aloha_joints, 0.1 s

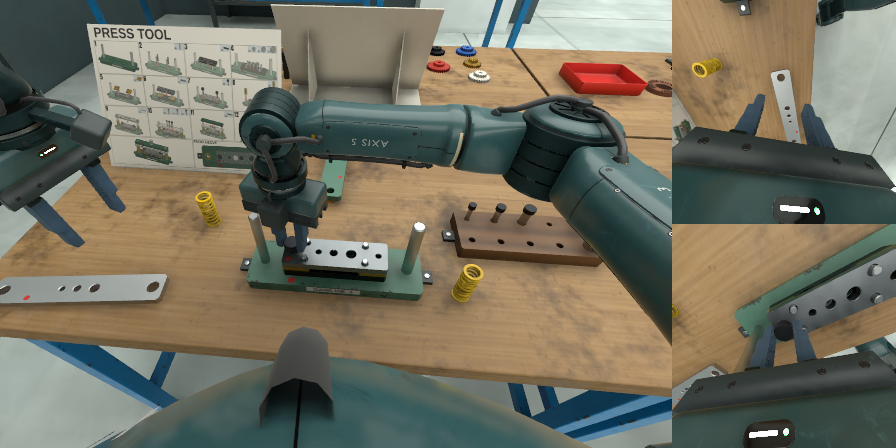R joints 83 9 -88 88 -97 91 103, 432 37 932, 0 0 -100, -41 -91 0, 25. L joints 127 60 -120 116 -73 85 -67, 399 271 1041, 0 0 -100, -89 46 0, 52. Torso joints 400. Base. Head -5 48. Camera 108 -7 1326, 67 -6 -74, -9 -100 0
[2.209, 1.047, -2.090, 2.019, -1.278, 1.484, -1.175, 0.47, 1.444, 0.149, -1.528, 1.539, -1.699, 1.588, 1.806, 0.23, 0.400, 0.000, 0.000, 0.000, -0.087, 0.837]

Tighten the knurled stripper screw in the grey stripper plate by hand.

[2.208, 1.048, -2.090, 2.020, -1.280, 1.482, -1.174, 0.47, 1.446, 0.150, -1.528, 1.534, -1.690, 1.588, 2.207, 0.00, 0.401, 0.000, 0.000, 0.000, -0.088, 0.837]
